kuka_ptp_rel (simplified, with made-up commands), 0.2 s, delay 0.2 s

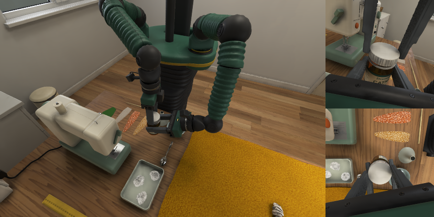R joints -11 65 54 65 -51 72 -43, 513 139 180, 0 0 -100, -97 -25 0, 57. L joints 30 68 8 91 63 72 24, 514 133 127, 15 -93 -33, -99 -16 1, 59. Torso joints 654. Base. Camera 868 354 655, -63 -30 -72, -43 90 0

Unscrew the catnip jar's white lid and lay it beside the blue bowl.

R: PTP_REL {A1 1.08, A2 1.70, A3 3.54, A4 0.00, A5 -3.41, A6 1.55, A7 -22.30}
R: GRIP(47.5)
L: PTP_REL {A1 0.00, A2 0.08, A3 -0.01, A4 -0.08, A5 -0.01, A6 0.02, A7 0.01}
L: GRIP(49.0)
